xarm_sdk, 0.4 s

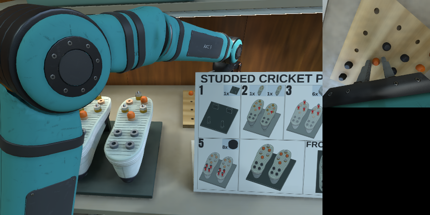R 523 -601 30, 0 0 -100, 89 46 0, 31. Base. Camera -83 -265 478, 82 -15 -55, -21 -98 -5
arm.set_servo_cartesian([523.2, -600.9, 29.9, 179.9, 0.1, 117.5])
arm.set_gripper_position(238)
base.move(0.0, 0.0, 0.0)

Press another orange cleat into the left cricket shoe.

arm.set_servo_cartesian([523.0, -601.2, 29.6, 179.9, 0.1, 117.5])
arm.set_gripper_position(68)
base.move(0.2, 0.1, 0.0)
